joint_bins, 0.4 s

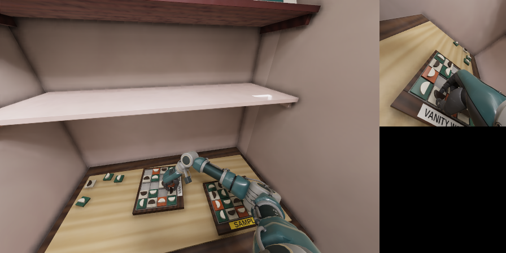R joints 28 49 -30 88 80 -66 -46, 534 -234 54, -1 1 -100, 51 86 0, 6, tips 15 31 124, 16 59 125, 7 45 63, -10 43 56, -22 42 51. Torso joints 765. Base. Camera 126 -59 692, 70 -52 -49, -60 -80 0

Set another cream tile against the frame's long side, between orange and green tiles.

129 129 128 129 128 127 129 24 127 118 130 126 138 131 128 128 128 128 128 128 128 128 128 128 128 128 128
